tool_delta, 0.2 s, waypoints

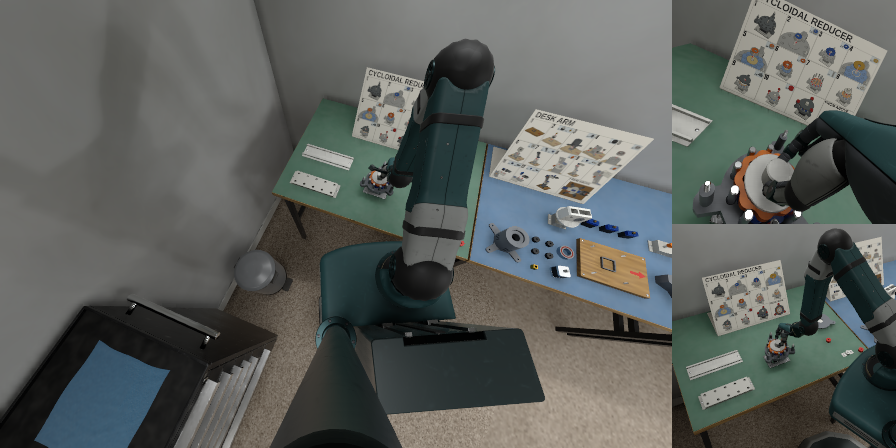R 192 804 535, -28 95 14, 50 2 87, 13, tips 15 29 124, 16 68 125, 6 45 63. Base. Camera 926, 0 93 36, 100 0 0

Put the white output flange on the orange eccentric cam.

R500500501500500500487t501509498i501491498m500499501 B500500500
